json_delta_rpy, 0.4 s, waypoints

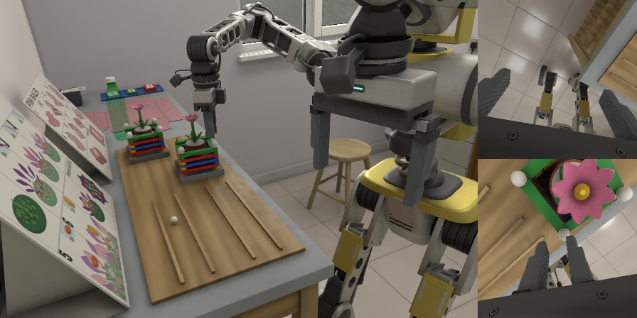R 312 -387 1029, 0 0 -100, -72 -69 0, 23. L 446 140 1153, 0 0 -100, 0 -100 0, 110. Base. Camera 770 340 1355, -54 -72 -43, -78 62 -7

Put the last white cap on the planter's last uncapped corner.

{"right": {"position": {"x": 60.1, "y": 34.5, "z": -4.2}}, "left": {"position": {"x": 0.6, "y": -0.2, "z": -0.3}}, "base": {"forward": 0.2, "left": 0.0, "turn_left": 0.0}}
